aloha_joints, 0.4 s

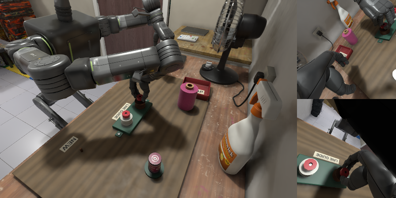R joints 108 20 -90 61 130 -114 -112, 510 -112 80, 0 1 -100, -95 30 0, 20, tips 15 29 124, 24 64 126, 6 64 125, -10 43 56, -22 41 51. L joints 107 51 -68 118 81 -84 42, 479 151 147, 0 0 -100, -90 43 0, 62, tips 15 -9 124, 24 -85 126, 6 -85 125, -10 -40 66, -21 -39 59. Torso joints 175. Base. Camera 742 -507 459, -34 68 -65, 89 46 2
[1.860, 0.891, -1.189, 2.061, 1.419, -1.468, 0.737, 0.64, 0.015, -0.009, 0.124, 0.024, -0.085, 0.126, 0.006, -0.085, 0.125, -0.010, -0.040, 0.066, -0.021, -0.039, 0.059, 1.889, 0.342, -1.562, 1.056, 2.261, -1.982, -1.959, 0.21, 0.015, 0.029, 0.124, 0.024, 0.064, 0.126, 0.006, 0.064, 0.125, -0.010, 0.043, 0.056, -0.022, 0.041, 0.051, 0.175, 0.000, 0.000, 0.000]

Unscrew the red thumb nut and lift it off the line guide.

[1.859, 0.892, -1.189, 2.061, 1.419, -1.468, 0.737, 0.64, 0.015, -0.009, 0.124, 0.024, -0.085, 0.126, 0.006, -0.085, 0.125, -0.010, -0.040, 0.066, -0.021, -0.039, 0.059, 1.894, 0.343, -1.570, 1.061, 2.265, -1.977, -1.953, 0.05, 0.015, 0.034, 0.123, 0.023, 0.060, 0.125, 0.006, 0.062, 0.124, -0.011, 0.043, 0.055, -0.021, 0.041, 0.051, 0.175, 0.000, 0.000, 0.000]
